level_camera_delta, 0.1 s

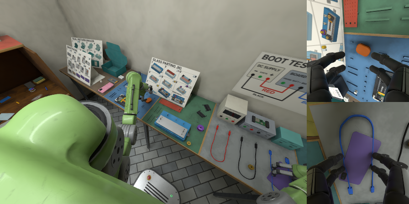R 690 670 44, 0 100 0, -80 0 61, 68, tips 18 -42 144, 18 42 145, -18 42 144, -18 -42 144. L -54 592 579, 24 90 37, -49 44 -75, 59, tips 18 37 138, 18 -37 138, -18 -38 138, -18 38 138. Base. Camera 691, 0 76 65, 100 0 0

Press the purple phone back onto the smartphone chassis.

R504500503500514500501t500500500i500500500m500500500r500500500 L500500500500500500501t500500500i500500499m500500500r500500500
